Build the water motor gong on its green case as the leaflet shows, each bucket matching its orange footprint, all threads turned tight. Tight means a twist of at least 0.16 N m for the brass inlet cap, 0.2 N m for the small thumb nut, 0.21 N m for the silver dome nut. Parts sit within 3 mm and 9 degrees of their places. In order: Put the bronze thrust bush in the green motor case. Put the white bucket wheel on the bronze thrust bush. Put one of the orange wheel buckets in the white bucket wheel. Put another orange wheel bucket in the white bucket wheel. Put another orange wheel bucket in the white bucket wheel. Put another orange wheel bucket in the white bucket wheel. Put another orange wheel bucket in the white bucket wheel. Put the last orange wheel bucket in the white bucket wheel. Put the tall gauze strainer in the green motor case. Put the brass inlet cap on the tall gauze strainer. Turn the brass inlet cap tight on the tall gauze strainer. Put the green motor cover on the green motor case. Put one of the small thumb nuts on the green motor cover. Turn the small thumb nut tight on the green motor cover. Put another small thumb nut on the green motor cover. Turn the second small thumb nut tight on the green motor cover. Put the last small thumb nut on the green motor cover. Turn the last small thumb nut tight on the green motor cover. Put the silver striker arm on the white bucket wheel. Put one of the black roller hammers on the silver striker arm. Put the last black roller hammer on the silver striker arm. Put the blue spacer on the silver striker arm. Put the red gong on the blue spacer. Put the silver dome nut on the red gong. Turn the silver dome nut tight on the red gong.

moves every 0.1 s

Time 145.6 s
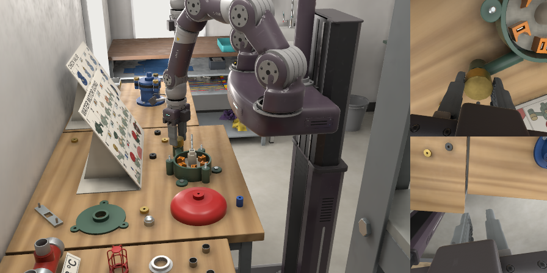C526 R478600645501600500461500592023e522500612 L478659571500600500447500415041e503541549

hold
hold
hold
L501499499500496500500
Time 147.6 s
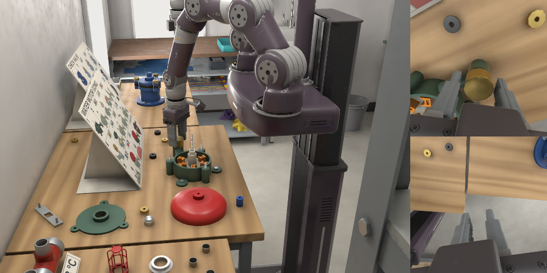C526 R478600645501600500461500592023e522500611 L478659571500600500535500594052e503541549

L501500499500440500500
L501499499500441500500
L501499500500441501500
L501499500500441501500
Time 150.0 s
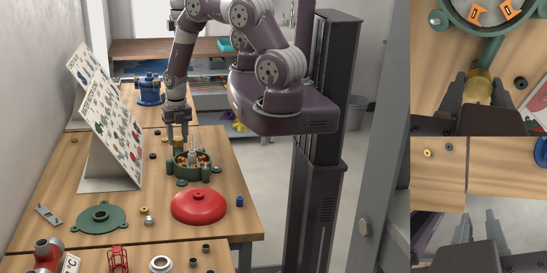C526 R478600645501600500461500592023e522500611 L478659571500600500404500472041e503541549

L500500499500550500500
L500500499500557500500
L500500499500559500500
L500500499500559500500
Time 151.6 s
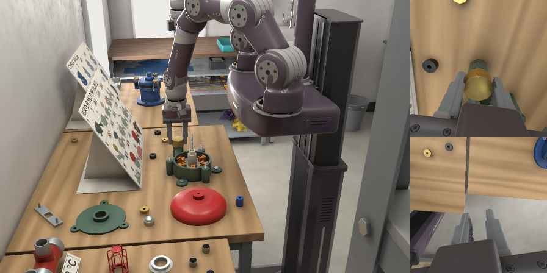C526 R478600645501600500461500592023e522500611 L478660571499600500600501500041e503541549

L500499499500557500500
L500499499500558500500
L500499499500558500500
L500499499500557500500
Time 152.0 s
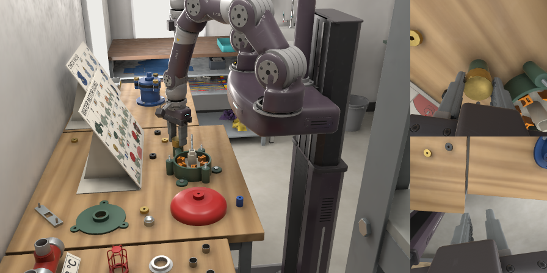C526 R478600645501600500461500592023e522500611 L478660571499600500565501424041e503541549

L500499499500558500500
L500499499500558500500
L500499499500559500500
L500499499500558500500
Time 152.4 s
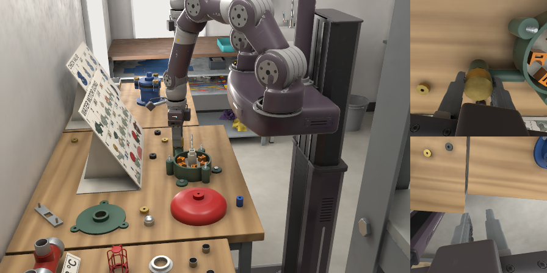C526 R478600645501600500461500592023e522500611 L478660571499600500485500401041e503541549

L500499499500553500500
L500499499500534500500
L500499499500513500500
hold
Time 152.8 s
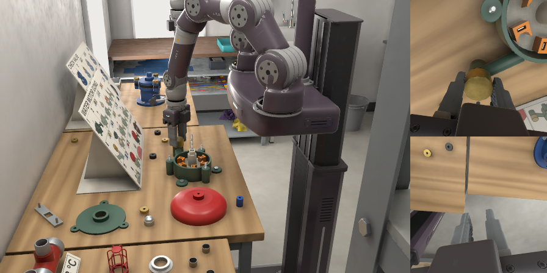C526 R478600645501600500461500592023e522500611 L478660571499600500446500416041e503541549

hold
L500499499500500500511
hold
hold
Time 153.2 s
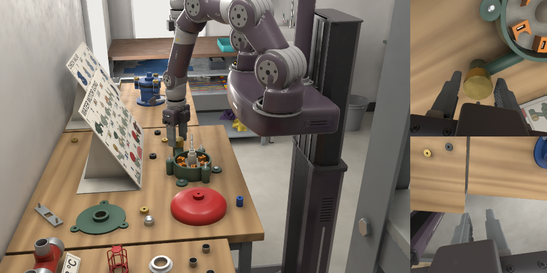C526 R478600645501600500461500592023e522500611 L478660571499600500446500416052e503541549

hold
L501499499500496500500
L501499499500475500500
L501499499500453500500
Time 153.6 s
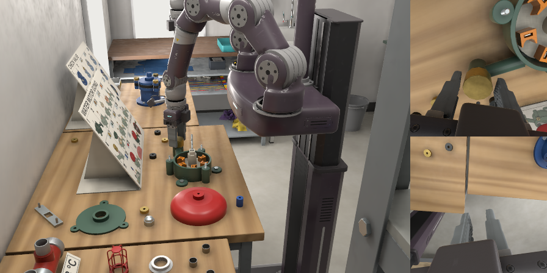C526 R478600645501600500461500592023e522500611 L478660571500600500469500405052e503541548

L501499499500443500500
L501499499500441500500
L501499499500440500500
L501499499499441500500
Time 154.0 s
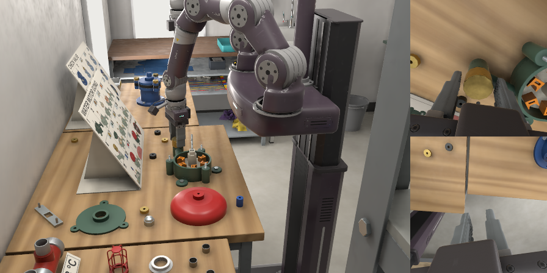C526 R478600645501600500461500592023e522500611 L478660571500600500554500416052e503541548

L501499500499440500500
L501500500500441500500
L501500499500441500500
L501499499500441500500
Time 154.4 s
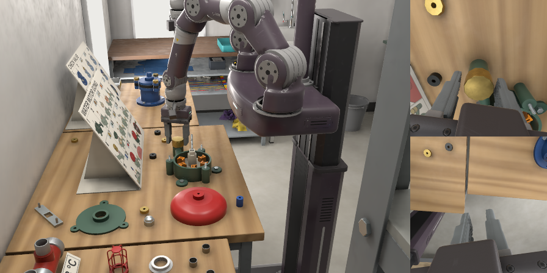C526 R478600645501600500461500592023e522500611 L478660571500600500599500488052e503542549

L501499499500440500500
L501499499500441500500
L501499499500441500500
L501499499500440500500
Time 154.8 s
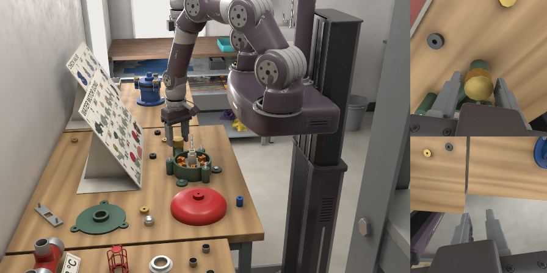C526 R478600645501600500461500592023e522500611 L478660571500600500573500569052e503541549

L501499499500440500500
L501499499500440500500
L501499499500441500500
L501499499500441500500
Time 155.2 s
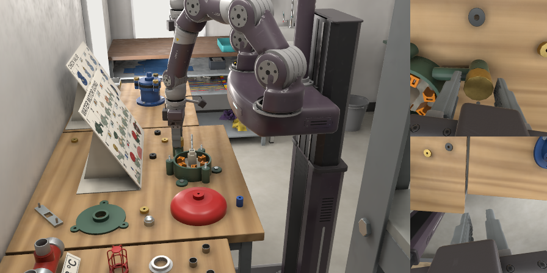C526 R478600645501600500461500592023e522500611 L478660571500600500492500600052e503541549

L501499499500441500500
L501499499500441500500
L501499499500441500500
L501499499500441500500
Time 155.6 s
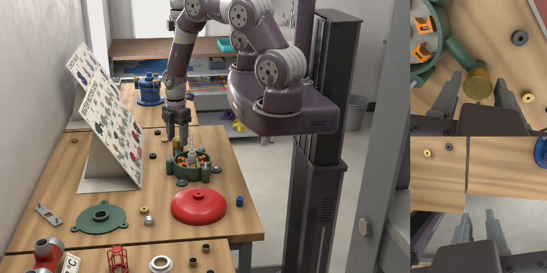C526 R478600645501600500461500592023e522500611 L478660571500600500418500557052e503541548

L501499500500441500500
L501499500500440500500
L501499499499441501500
L501500499499444501500
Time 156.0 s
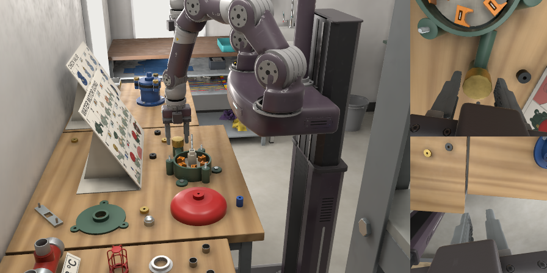C526 R478600645501600500461500592023e522500611 L478659571499600500404499473052e503541549

L501500499500465500500
L501499499
hold
hold
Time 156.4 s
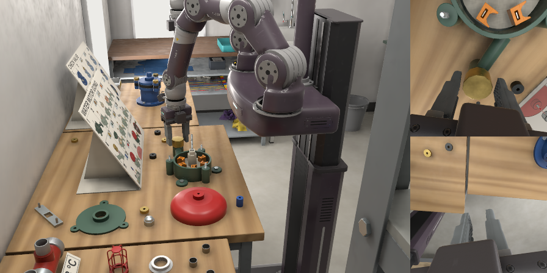C526 R478600645501600500461500592023e522500611 L478660571500600500411500454052e503541549

L501499499500500500460
L501499499500500500460
L501499499500500500460
L500500499500500501490
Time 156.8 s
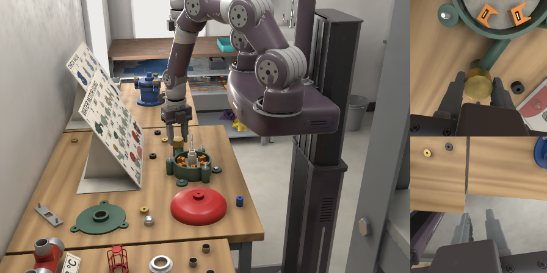C526 R478600645501600500461500592023e522500611 L478659571500600500411500454041e503541549

L500500499500502501490
L500500499500509500490
L500500499500519500500
L500500499500536500500
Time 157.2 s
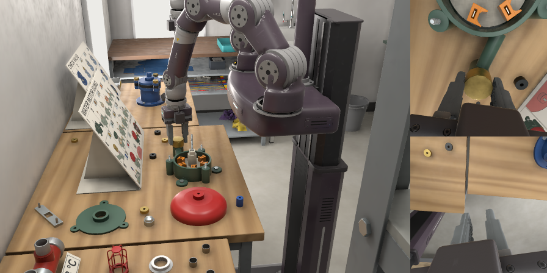C526 R478600645501600500461500592023e522500611 L478659571500600500404500473041e503541549

L500500499500550500500
L500500499501557500500
L500500499501558500500
L500500499500558500500
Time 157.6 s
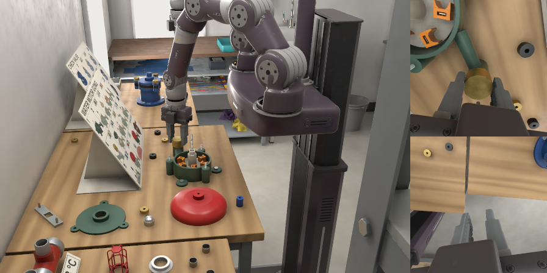C526 R478600645501600500461500592023e522500611 L478660571500600500415500552041e503541549

L501500499500559500500
L501500499500558500500
L501500499500558500500
L501500499500558500500
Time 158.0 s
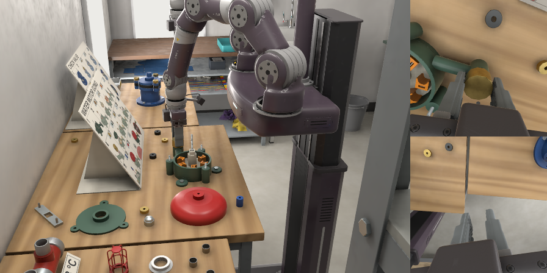C526 R478600645501600500461500592023e522500611 L478660571499600500485500599041e503541549

L501500499500558500500
L501500499500557500500
L501499499500558500500
L501499499500558500500
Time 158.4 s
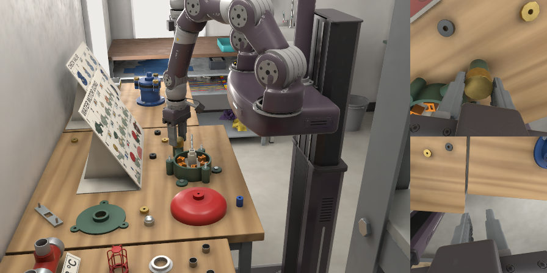C526 R478600645501600500461500592023e522500611 L478660571499600500565501576041e503541549

L501499499500558500500
L501499499500558500500
L501499499500558500500
L500499499500558500500
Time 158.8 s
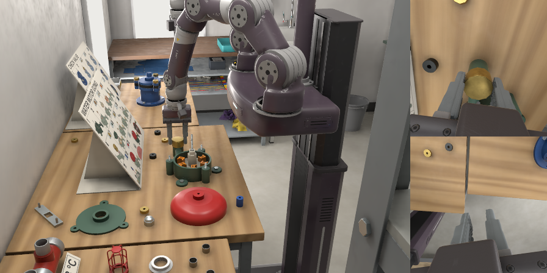C526 R478600645501600500461500592023e522500611 L478660571499600500600501500041e503541549

L500499499500558500500
L500499499500558500500
L500499499500557500500
L500499499500558500500
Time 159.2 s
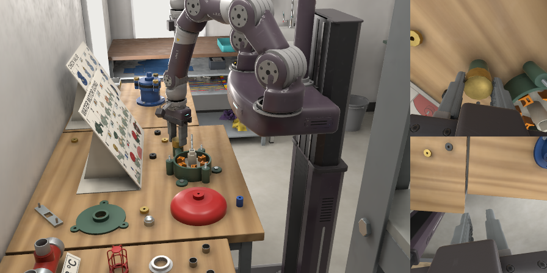C526 R478600645501600500461500592023e522500611 L478660571499600500565501424041e503541549

L500499499500558500500
L500499499500558500500
L500499499500558500500
L500499499500558500500
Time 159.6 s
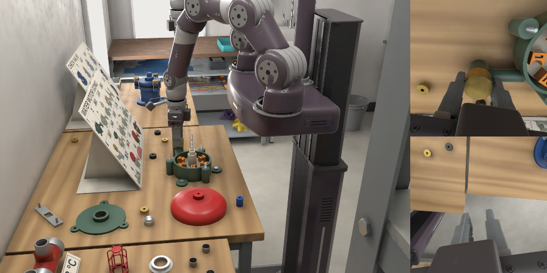C526 R478600645501600500461500592023e522500611 L478660571499600500484500401041e503541549

L500499499500554500500
L500499499500533500500
L500499499500512500500
hold
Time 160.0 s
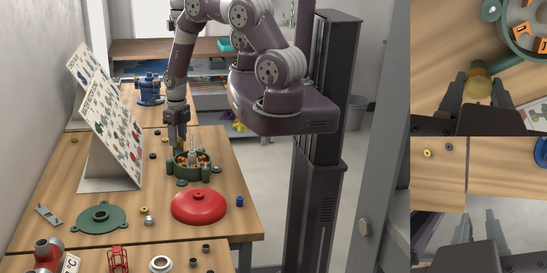C526 R478600645501600500461500592023e522500611 L478660571500600500446500416041e503541549

hold
L500499499500500500511
hold
hold
hold
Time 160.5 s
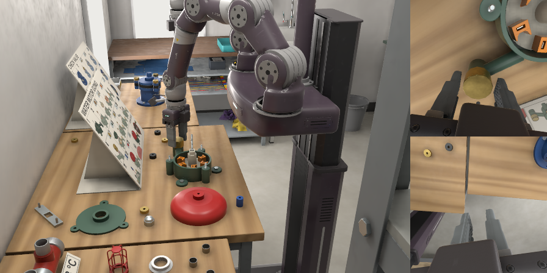C526 R478600645501600500461500592023e522500611 L478660571500600500446500416052e503541549

L501499499500496500500
L501499499500476500500
L501499499500454500500
L501500499500443500500
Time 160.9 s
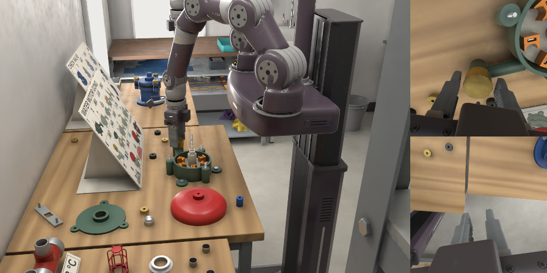C526 R478600645501600500461500592023e522500611 L478660571500600500478500402052e503541549

L501500499499441500500
L502499499499442500500
L502499500500441500500
L501499499500441501500
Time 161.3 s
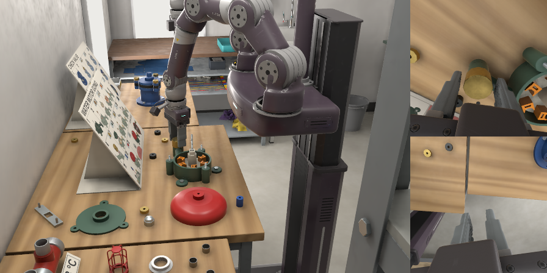C526 R478600645501600500461500592023e522500611 L478660571500600500561500421052e503541549

L501500499500442500500
L501500499500442500500
L501499499500441500500
L501499499500442500500
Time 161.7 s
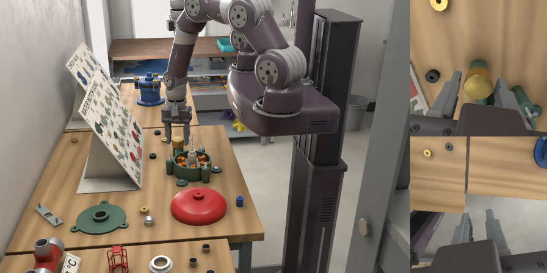C526 R478600645501600500461500592023e522500611 L478660571500600500600500495052e503541549

L501499499500445500500
L501499499500466500500
L501499500500487500500
hold
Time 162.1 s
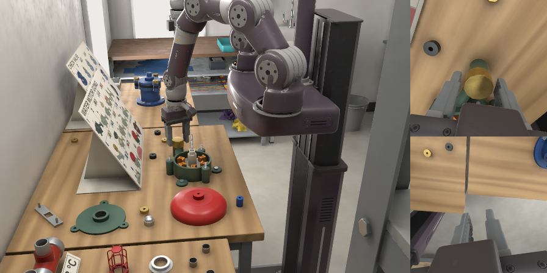C526 R478600645501600500461500592023e522500611 L478660571500600500589500547052e503541549

hold
L501499499500500500460
L501499499500500500460
L501499499500500500460
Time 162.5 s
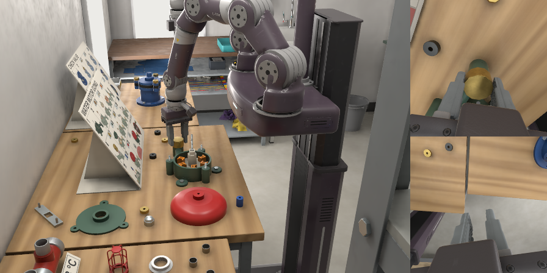C526 R478600645501600500461500592023e522500611 L478660571500600500588500547041e503541549

hold
L501499499500502500500
L501499499500509500500
L501499499500520500500
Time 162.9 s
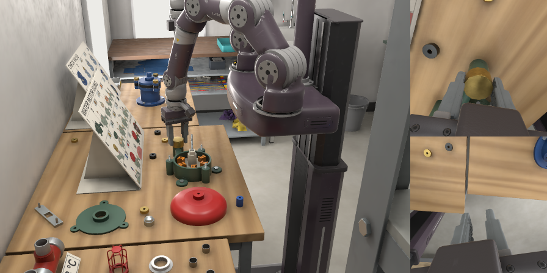C526 R478600645501600500461500592023e522500611 L478660571500600500592500538041e503541549

L501500499500537500500
L501500499500552500500
L501500499500558500500
L501500499500559500500
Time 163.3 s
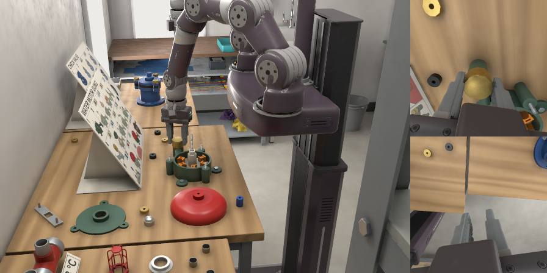C526 R478600645501600500461500592023e522500611 L478660571499600500593500464041e503542549

L501499499500560500500
L501499499500561500500
L501499499500559500500
L501499499500558500500
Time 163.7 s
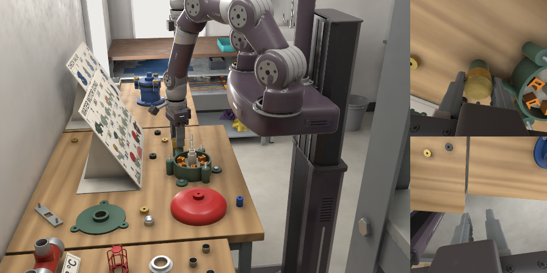C526 R478600645501600500461500592023e522500611 L478660571499600500532500405041e503541549

L501499499500550499500
L501499499500538499500
L501499499500522500500
L501500499500509500500
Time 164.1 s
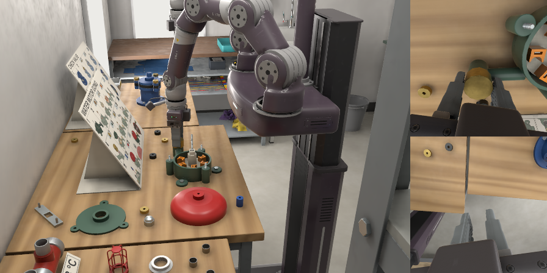C526 R478600645501600500461500592023e522500611 L478660571500600500488500401042e503542549

hold
hold
L501499499500502500521
hold
